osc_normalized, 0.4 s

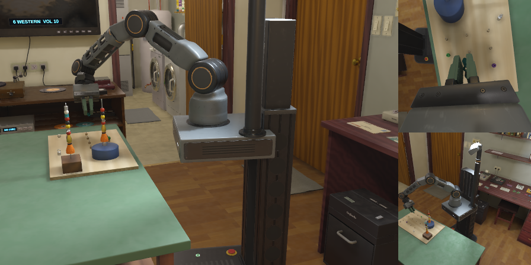R 499 -173 134, -12 65 -75, 98 19 1, 11. Base. Camera 289 1415 516, -13 -95 -29, -99 14 0

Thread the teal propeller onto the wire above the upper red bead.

[-0.167, 0.442, 0.335, -0.002, 0.004, 0.006, 0.82, 0.000, 0.000, 0.000]
